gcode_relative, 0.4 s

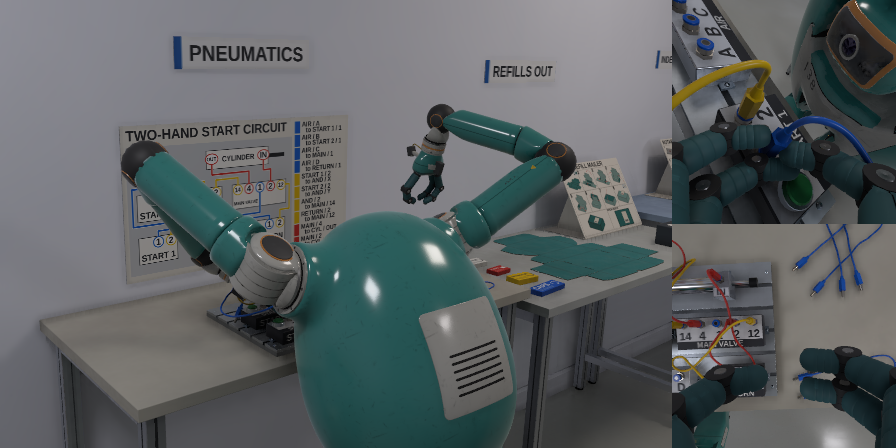R 345 -418 1102, 29 0 -96, 0 -100 0, 22, tips 0 -20 130, 12 19 131, -12 18 130. L 280 32 919, -69 -51 -52, -72 57 39, 0, tips 0 5 129, 12 -16 130, -12 4 128. Base. Camera -955 918 1489, 75 -62 -24, -63 -78 2

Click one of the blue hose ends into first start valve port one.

T2 G91 G1 X0.1 Y0.5 Z2.7
T2 M100 (thumb) 0.0 14.8 9.9
T2 M100 (index) 0.0 -9.2 6.0
T2 M100 (middle) 0.0 -15.0 7.2
